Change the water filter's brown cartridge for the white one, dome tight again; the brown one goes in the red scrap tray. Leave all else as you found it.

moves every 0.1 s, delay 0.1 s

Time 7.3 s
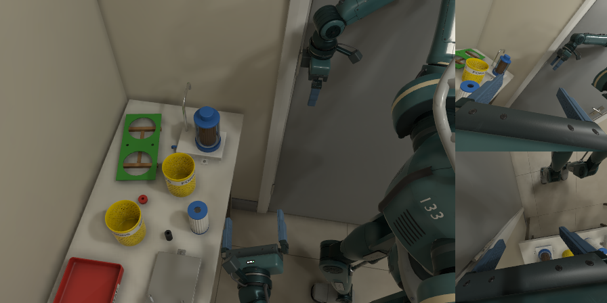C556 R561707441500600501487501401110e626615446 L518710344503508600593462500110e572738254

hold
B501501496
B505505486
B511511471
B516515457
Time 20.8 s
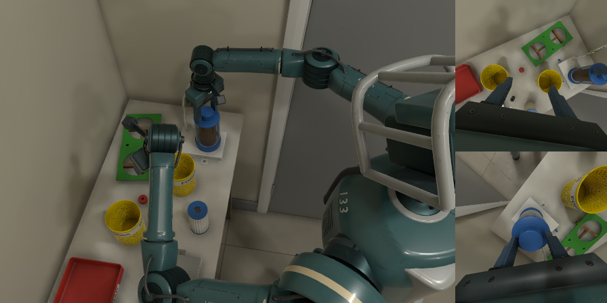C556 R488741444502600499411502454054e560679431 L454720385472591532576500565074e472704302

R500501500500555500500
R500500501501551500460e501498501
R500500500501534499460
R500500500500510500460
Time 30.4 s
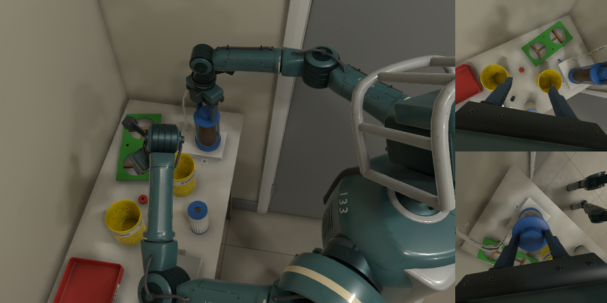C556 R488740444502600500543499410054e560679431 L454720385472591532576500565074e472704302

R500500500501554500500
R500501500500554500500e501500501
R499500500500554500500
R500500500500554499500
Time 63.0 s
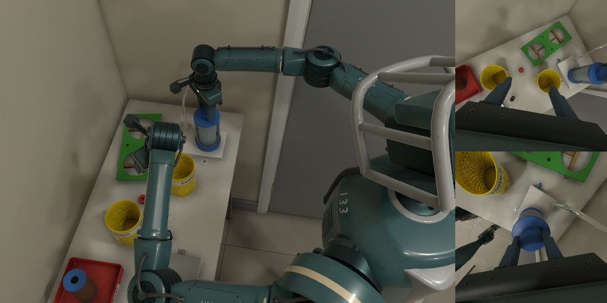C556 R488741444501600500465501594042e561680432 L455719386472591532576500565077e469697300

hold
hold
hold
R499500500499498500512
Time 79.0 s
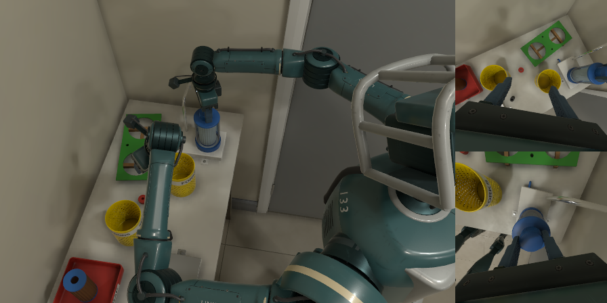C556 R488742444502600500480501598043e561680431 L455719386472591532576500565077e469697299

hold
hold
R500500500500501500521
R500497500500501500524
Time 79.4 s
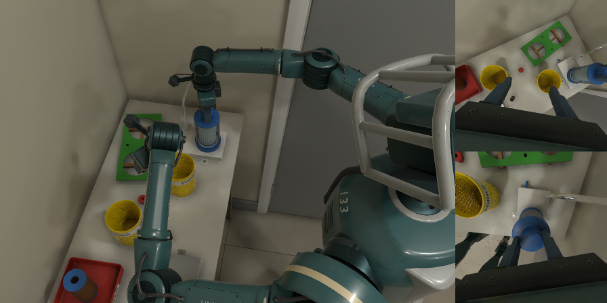C556 R488742444502600500482501598045e561680431 L455719386472591532576500565077e469696299

R500487500
R500476500500500500518
R500465500501499501500e503480504
R500458501502497503506e508476507 Le500500499
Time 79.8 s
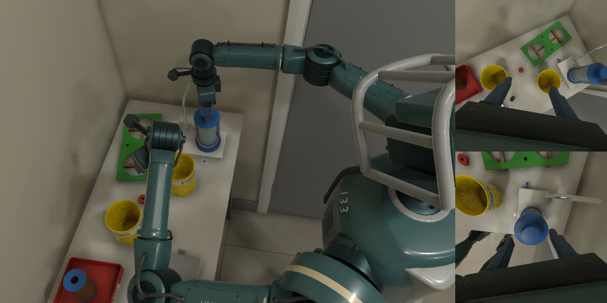C556 R488732444501600500482500598072e561675432 L455719386472591532576500565077e469696299

R499462502505493506500
R498470501507490509505
R498473501507489510500
R498475502507489510505
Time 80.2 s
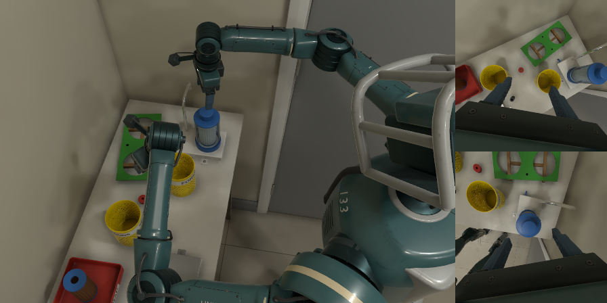C556 R487717445489599508470489595082e568668437 L455719386472591532576500565077e469696299

R497476502507489509500
R498478501507490508500
R498483501505493507500
R499488500503495505500
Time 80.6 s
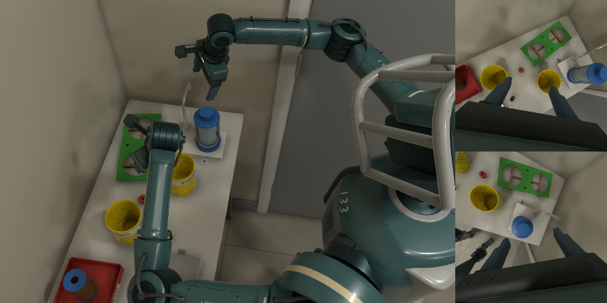C556 R486708445474595515459475588087e574665441 L455719386472591532576500565077e469696299

R499494500502497502500e506496502
R499498500501499501503e501495500
hold
hold
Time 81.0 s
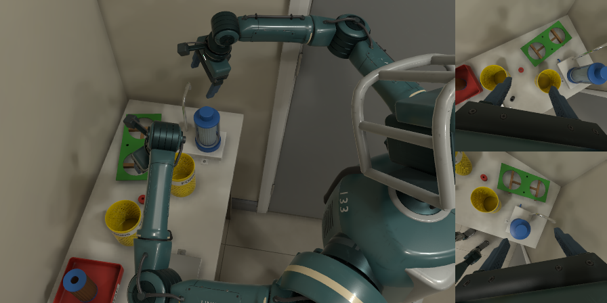C556 R486706445472594517458472586090e576664441 L455719386472591532576500565077e469697299

hold
hold
hold
hold
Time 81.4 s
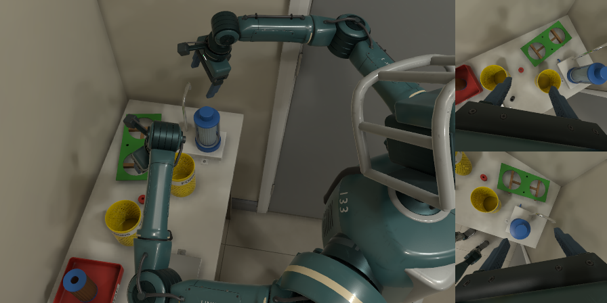C556 R486706445472595516458472586090e576664441 L455719386472591532576500565077e469697299

hold
hold
hold
hold
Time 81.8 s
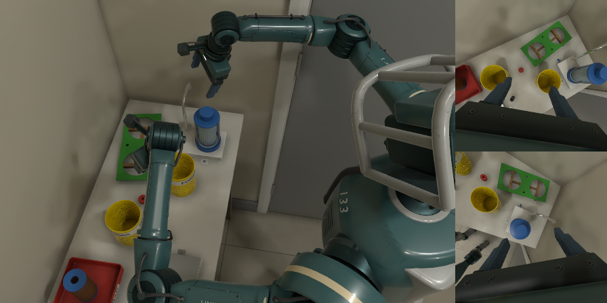C556 R486706445472595516458472586090e576664441 L455719386472591532576500565077e469697299

done
